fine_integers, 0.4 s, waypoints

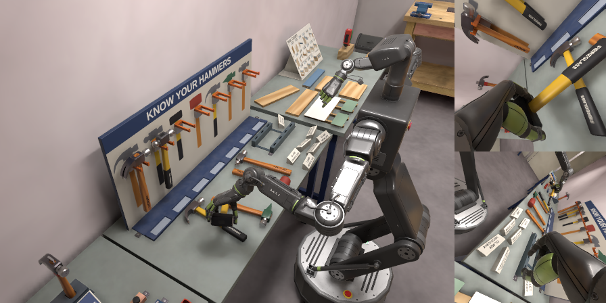R 357 -372 201, 35 0 -94, 0 100 0, 17, tips 15 25 124, 16 69 125, 6 44 75, -10 40 66, -21 39 60. L 420 567 158, -11 36 -93, -95 -31 -1, 66, tips 15 2 125, 23 -63 126, 5 -95 126, -11 -93 122, -27 -89 109. Base. Camera -79 1291 1186, 43 -66 -62, -85 -53 -2
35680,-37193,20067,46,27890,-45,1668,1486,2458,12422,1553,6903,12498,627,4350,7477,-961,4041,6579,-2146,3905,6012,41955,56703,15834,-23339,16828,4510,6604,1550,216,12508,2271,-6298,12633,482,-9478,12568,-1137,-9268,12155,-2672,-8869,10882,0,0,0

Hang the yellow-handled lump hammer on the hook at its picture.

35660,-37174,20068,52,27886,-14,1654,1499,2454,12419,1542,6917,12496,630,4366,7412,-962,4039,6521,-2129,3907,6025,44150,54455,18956,-19687,19236,5036,5208,1351,-2485,12708,2026,-4138,11744,465,-8475,12474,-1236,-8576,12226,-2744,-8658,10963,-4,-1,0
